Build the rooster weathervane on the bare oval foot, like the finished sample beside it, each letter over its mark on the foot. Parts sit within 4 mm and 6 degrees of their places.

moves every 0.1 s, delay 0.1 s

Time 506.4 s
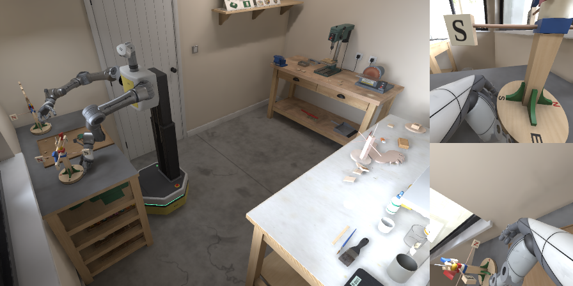C536 R201732644565528429425539446076t511505634i526596635m507597636r489543571e218712778 L267799580456582463436501577064t510503633i515394635m507453580r489457571e317693587

L491499491t501495501i503506502
L491499492t501494501
L492499492i503506502
L493499493t501493501i503507501
L494499494
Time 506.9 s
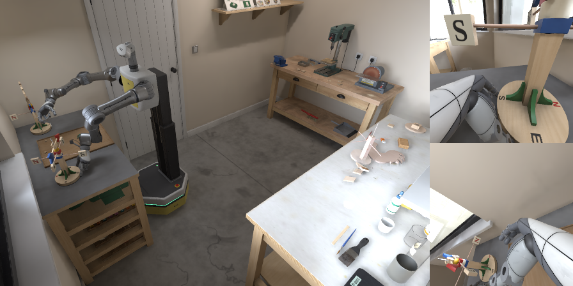C536 R201732644565528429425539446076t511505634i526596635m507597636r489543571e218712778 L263799576456582463436501577064t510504633i516394635m507453580r489457571e316694588

L495499496t501492501i503507501
L497499497i502508502
Lt501492502i502508502
Lt501492502i502509502
hold
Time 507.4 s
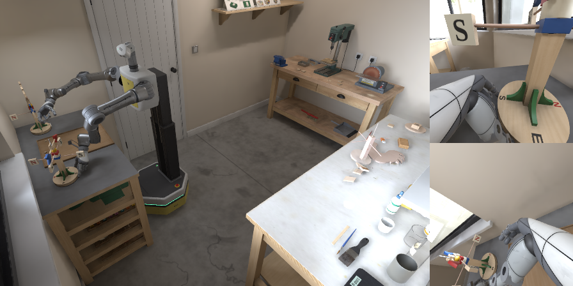C536 R201733644565528429425539446076t511505634i526596635m507597636r489543571e218712778 L261799575456582463436500577062t510502634i517395635m507453580r489457571e316694588

Lt501495501i501505501
Lt500493501i499507501m500500499r500500499
Lt500493501i499507501m500500497r500500497
Lt500493501m500500496
Lt500494500r500500497
